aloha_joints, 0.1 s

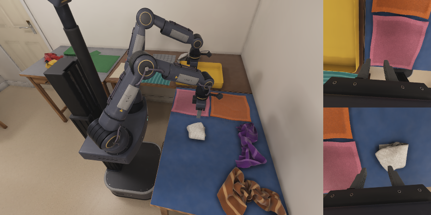R joints -54 59 -36 75 15 63 27, 491 67 922, 0 0 -100, -7 -100 0, 54. L joints 10 19 -6 92 -19 65 -12, 451 367 981, 0 0 -100, -7 -100 0, 33. Torso joints 491. Base. Camera 387 -546 1589, -13 68 -72, 99 13 -5
[0.172, 0.332, -0.103, 1.601, -0.339, 1.135, -0.205, 0.30, -0.948, 1.036, -0.635, 1.307, 0.264, 1.105, 0.466, 0.49, 0.491, 0.000, 0.000, 0.000]

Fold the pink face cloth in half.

[0.171, 0.331, -0.103, 1.601, -0.339, 1.136, -0.204, 0.30, -0.948, 1.035, -0.636, 1.308, 0.264, 1.104, 0.465, 0.49, 0.491, 0.000, 0.044, 0.000]
